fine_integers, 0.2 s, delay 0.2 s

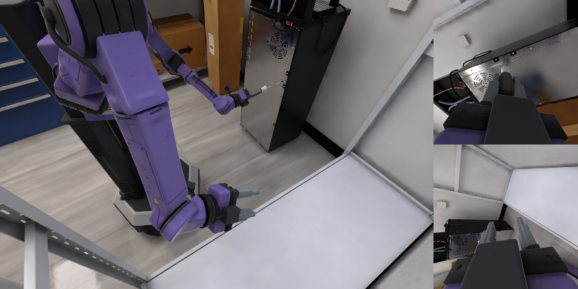R 440 -445 817, 81 31 -50, -21 -64 -74, 47. L 599 242 655, 89 46 0, -24 47 -85, 29. Base. Camera 354 -671 1312, 2 65 -76, 100 -6 -3
43958,-44459,81750,-21591,7299,-10063,4696,59883,24242,65534,-10775,11601,-4216,2929,0,0,0

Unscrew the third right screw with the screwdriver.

44029,-44432,81756,-21599,7301,-10058,4697,59800,24149,65639,-11067,11309,-4590,1972,-2,10,0
